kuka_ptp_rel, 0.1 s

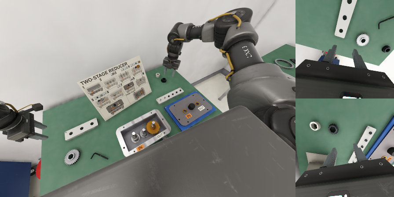R joints 101 38 -123 73 -67 17 -4, 598 -405 140, -1 1 -100, -77 -64 0, 52. L joints 110 57 -117 122 -75 4 75, 430 379 182, 0 0 -100, -98 -22 0, 51. Torso joints 794. Base. Camera 117 -28 658, 53 -22 -82, -38 -92 0

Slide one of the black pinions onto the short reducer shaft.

R: PTP_REL {A1 -1.47, A2 -2.96, A3 -1.21, A4 -6.72, A5 0.28, A6 2.61, A7 -2.04}
L: PTP_REL {A1 0.05, A2 0.04, A3 0.01, A4 0.14, A5 -0.03, A6 -0.02, A7 0.09}
